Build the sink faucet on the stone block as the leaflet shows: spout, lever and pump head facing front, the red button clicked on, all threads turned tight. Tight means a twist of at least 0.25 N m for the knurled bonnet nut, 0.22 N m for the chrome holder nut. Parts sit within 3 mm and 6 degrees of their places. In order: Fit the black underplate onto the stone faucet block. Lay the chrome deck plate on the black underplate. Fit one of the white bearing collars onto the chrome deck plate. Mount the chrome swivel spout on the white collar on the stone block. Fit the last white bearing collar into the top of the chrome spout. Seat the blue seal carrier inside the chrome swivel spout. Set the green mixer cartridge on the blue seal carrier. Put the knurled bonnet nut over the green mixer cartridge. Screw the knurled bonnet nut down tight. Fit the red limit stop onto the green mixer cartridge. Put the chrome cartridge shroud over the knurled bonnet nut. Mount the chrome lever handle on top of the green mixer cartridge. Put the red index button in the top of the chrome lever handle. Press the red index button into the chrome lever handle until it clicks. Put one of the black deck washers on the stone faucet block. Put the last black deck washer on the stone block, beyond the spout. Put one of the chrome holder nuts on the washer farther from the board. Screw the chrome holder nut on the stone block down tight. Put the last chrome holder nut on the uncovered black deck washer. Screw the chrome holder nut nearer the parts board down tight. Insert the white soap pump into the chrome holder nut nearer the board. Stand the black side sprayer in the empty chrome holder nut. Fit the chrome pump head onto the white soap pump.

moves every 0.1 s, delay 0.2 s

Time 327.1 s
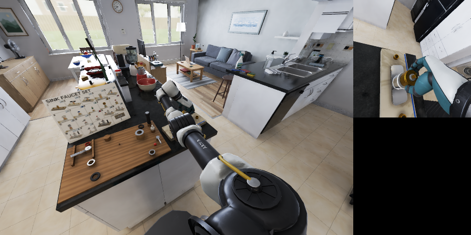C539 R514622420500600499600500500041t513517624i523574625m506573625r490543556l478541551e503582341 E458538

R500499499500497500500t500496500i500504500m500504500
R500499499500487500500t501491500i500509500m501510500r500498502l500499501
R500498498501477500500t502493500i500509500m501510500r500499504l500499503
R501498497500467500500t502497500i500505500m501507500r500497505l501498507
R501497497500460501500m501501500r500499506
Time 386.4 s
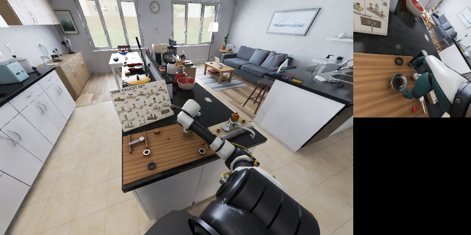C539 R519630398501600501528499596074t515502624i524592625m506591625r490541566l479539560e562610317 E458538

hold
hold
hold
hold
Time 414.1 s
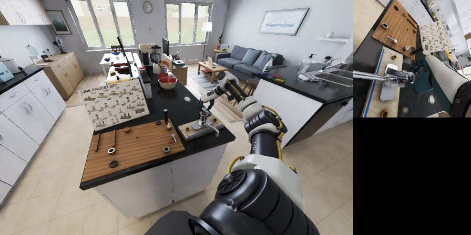C539 R543611415499598521400500498027t516525624i524568625m506565625r490543556l478542551e575572330 E458538

hold
hold
R499499498
hold
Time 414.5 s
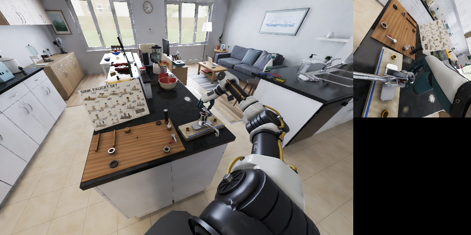C539 R544611415499598521400500499026t516525624i525568625m506566625r490543556l478542551e576572330 E458538

R499499498
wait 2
R499502498500499500500
R499505498500497500500
R499507498500496500500
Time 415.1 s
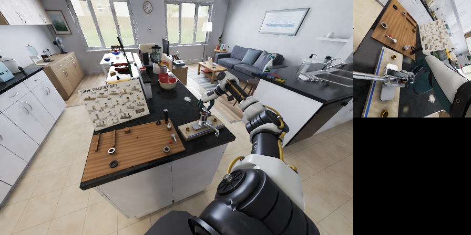C539 R544611415499598521400500499026t516525624i525568625m506566625r490543556l478542551e576572330 E458538

R499506498500496500500
R499503498
hold
hold
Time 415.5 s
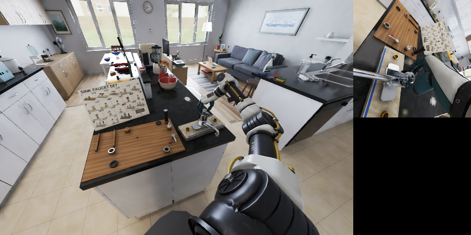C539 R544614415498598520400499494026t515525624i525568625m506566625r490543556l478542551e573575331 E458538

R500500498501502499500
R499500498501503499500
R499499498500504500500
R499499498500504500500
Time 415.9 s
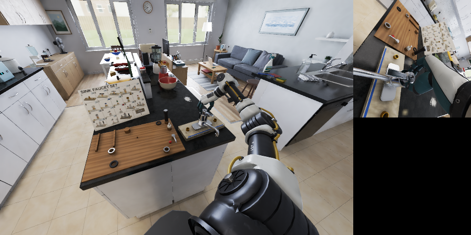C539 R544614415498598521400500494026t515525624i525568625m506566625r490543556l478542551e573574331 E458538

hold
hold
hold
R499500498t502515496i498491498m500494498
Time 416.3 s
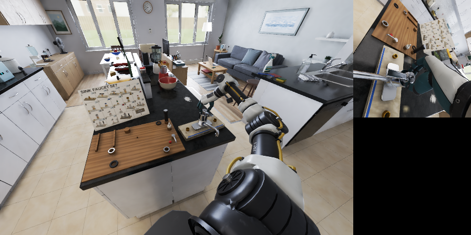C539 R544614415500598521400500499026t515525624i525568625m506566625r490543556l478542551e576573330 E458538

R499500498500500500500t500501500i500500501m500499500
Rt500498500i500502500m500502500
Rt500497500i500504500m500504500
Rt500492500i500510499m500511500r500499502l500499501
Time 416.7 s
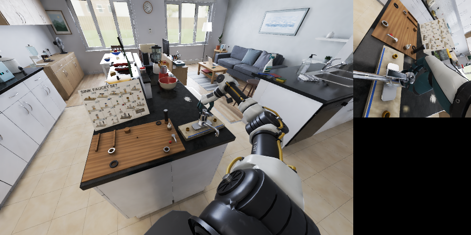C539 R544614415500598521400500499029t515523625i525569626m506566625r490543556l478542551e576573330 E458538

Rt501492500i499509500m500510500r500500504l501498505
Rt501495500i499505500r500499503l500499503
Rt500499500m500502500r500498506l501499506
Rt500501500r500498505l500499504
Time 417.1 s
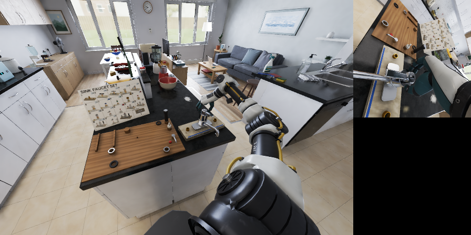C539 R544615415500598521400500499046t515516625i524578625m506577625r490542559l478540554e576573330 E458538

hold
R500493498r500500502
R500483498r500500502l501500501
R500477498
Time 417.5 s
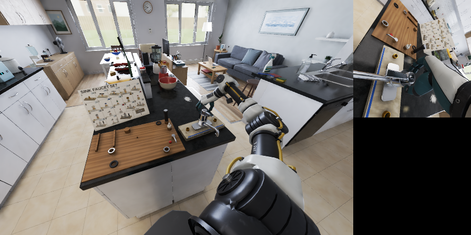C539 R544615415500598521400500499046t515516624i524578626m506578625r490540564l478539558e576573330 E458538

R499476497
R499483497
R499490498
hold
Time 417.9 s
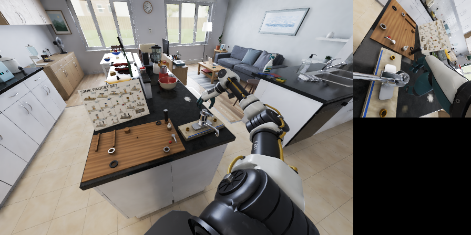C539 R544606415500598521400500499046t515516624i524578626m506578625r490540566l479539559e576571330 E458538

R499499498
hold
hold
hold
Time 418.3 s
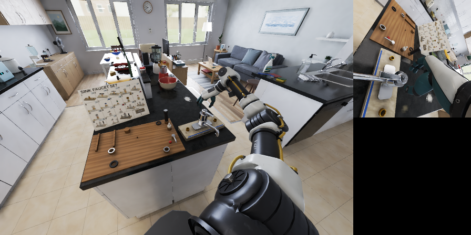C539 R544606415500598521400500499046t515516624i524578626m506578625r490540566l479539559e575571331 E458538

Rt500497501i499504501m500495498
Rt500489501i497513501m499480487
Rt500479500i495519500m499472472
Rt500477499i494522498m500473458
Rt500482497i494516497m501486464
hold
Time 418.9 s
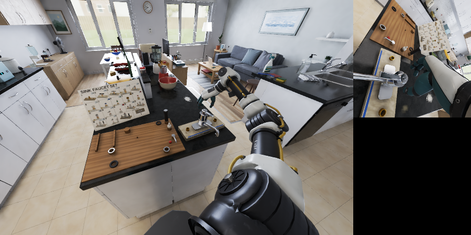C539 R544605415500598521400500499053t515506626i521590627m505558612r490540566l479539559e575570331 E458538

Rt500496499m501499492
hold
hold
R488498496499505500500t500511502i500495502m500500499
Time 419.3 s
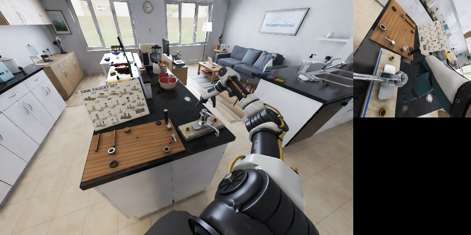C539 R544605415500598521400500499071t515488623i515606624m506544576r490540566l479539559e575570331 E458538

R474498494498511500500t500512502i500489502
R460498491497516501500t500513501i500489502
R451498490497520501500t500509497i500488497
R446499489496522501500t500509492i500490493
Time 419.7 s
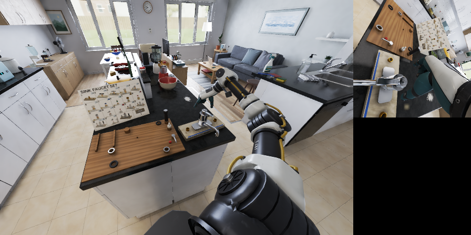C539 R537606414502598519400500509057t515498625i515597626m506543574r490540566l479539559e578569329 E458538

R445499488496522502500t500511485i500489486
R446498485496523502500t501510485i501489485
R449501480496523502500t501512489i501490489
R460512473496521503500t501511495i501490495
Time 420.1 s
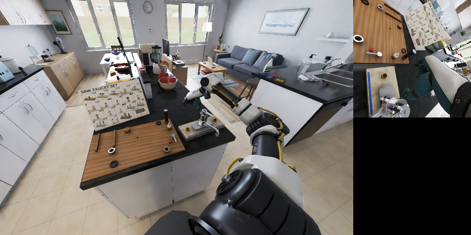C539 R519606411505599513406500534039t515510617i515584618m506543574r490540566l479539559e576576329 E458538

R470526468497519503500t500501500i500501501
R478537467498516502500t500507498i501493498m500500498r500500498l500500499
R479541469498515502500t500501499i500497499m499500500r499500500l500500501
R480543471498514502500m500500501r500500501
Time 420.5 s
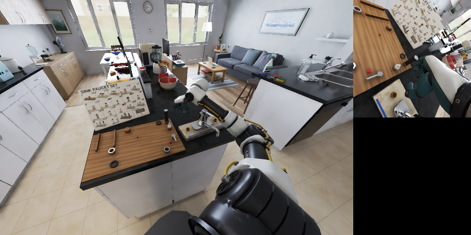C539 R503611401504600506420500560021t517521607i516573608m506543574r490540566l479539559e571588327 E458538

R480542472498514502500t501500500m500500501r500500501
R480541472498513502500t501504499i501495499m500500499r500500499l500500499
R482538474498512502500t500501500i500500501m500501500r499500500l500499500
R485531479498510501500t500503499i501496499m500500499r500500499l500500499
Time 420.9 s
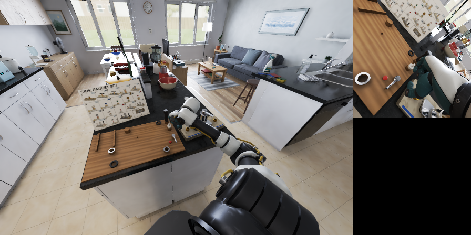C539 R494629389502600503434499576018t517523606i517570607m506543574r490540566l479539560e565607318 E458538

R490522485499507500500t500499501i500502501m500500501r500500501l500500501
R494511492500504500500
Ri499503501
hold
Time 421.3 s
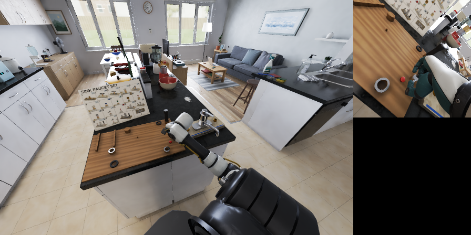C539 R488642380500600500446500584014t517526606i518567607m506544574r490540566l478539559e553623306 E458538

hold
hold
hold
R499498500
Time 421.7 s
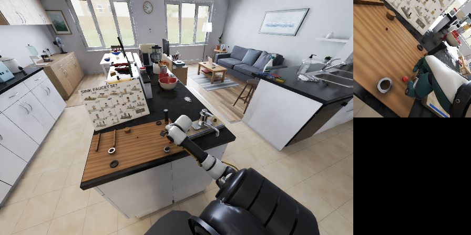C539 R488643380500600500447500585017t517525606i517570608m506543574r490540566l478539560e552624304 E458538

hold
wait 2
R499508499
R499518499
R499523499
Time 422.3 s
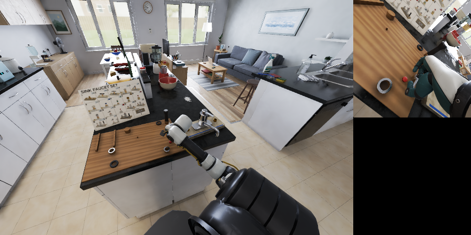C539 R488643380500600500447500585017t517525606i517570608m506543574r490540566l478539560e552624305 E458538

R499520500
R499515499
R500510499
R500508499
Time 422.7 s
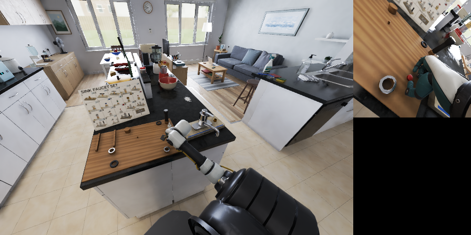C539 R488652380500600500447500585017t517525606i517570608m506543574r490540566l478539560e550626301 E458538

hold
hold
R500497499
R500487498
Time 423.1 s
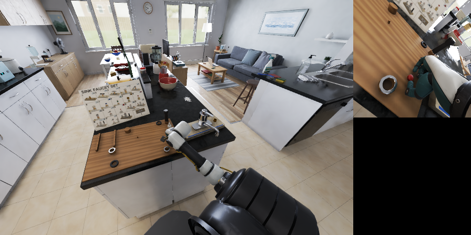C538 R488652381500600503447498585017t517525606i517570608m506543574r490540566l478539560e550627301 E458538

R499478499498500500500l501500499
R499475499
R499483499
R499492499
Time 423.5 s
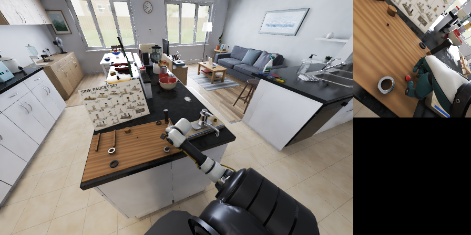C539 R488647380500600500447500585017t517525607i517570608m506543574r490540566l479539560e551626302 E458538

hold
hold
hold
R499497499504497494500
R499496498508494488500
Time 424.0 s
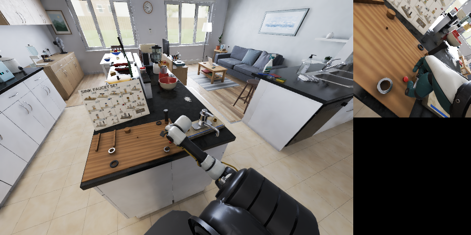C539 R488644380500600500447500585017t517525607i517570608m506543574r490540566l479539559e551624304 E458538

R497496498512491483500
R498496498515490480500
R498496498514491482500
R499497498510493486500
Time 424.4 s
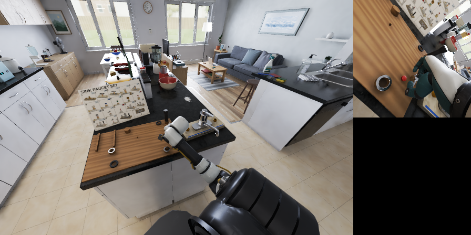C539 R488643380513599510441500581017t517525607i517570608m506543574r490540566l479539559e543628301 E458538

R500498499506496492500
hold
hold
hold
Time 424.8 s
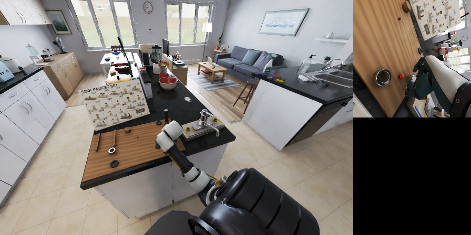C539 R489642381531591527433500574017t517525607i517570608m506543574r490540566l479539559e533633295 E458538

hold
R499508499
R499517499500500501500
R499522499
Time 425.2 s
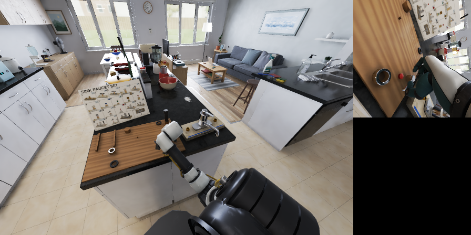C539 R489642381531591527433500574017t517525607i517570608m506543574r490540566l479539559e533633294 E458538

R499520499
R500516499
R500511499
hold
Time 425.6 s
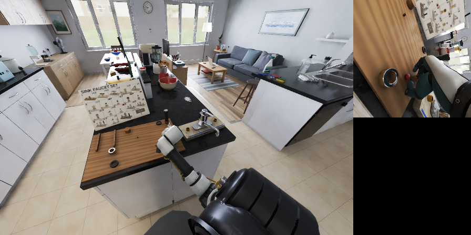C539 R489651381530592527433500574017t517525607i517570608m506543574r490540566l479539559e534634291 E458538

R499501499
hold
hold
Rt500505500i500495500
